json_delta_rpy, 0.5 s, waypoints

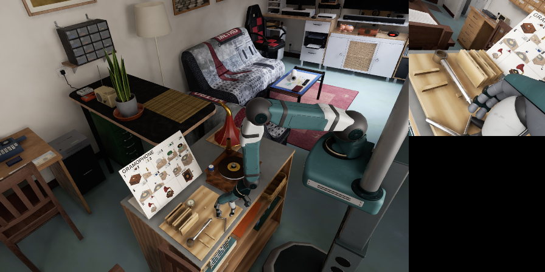R 418 295 72, -6 15 -99, 91 41 0, 35, tips 15 22 125, 24 71 126, 6 72 126. Base. Camera -7 891 1107, 52 -60 -60, -79 -61 -7

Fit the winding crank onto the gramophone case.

{"arm": {"position": {"x": 36.5, "y": -7.2, "z": -22.0}, "rotation": {"roll": -5.4, "pitch": -2.7, "yaw": 4.9}, "grip": 0.27, "thumb": {"thumb_x": 0.0, "thumb_y": 1.5, "thumb_z": -0.9}, "index": {"index_x": -0.2, "index_y": -0.9, "index_z": -0.4}, "middle": {"middle_x": 0.0, "middle_y": -3.1, "middle_z": -0.4}}}
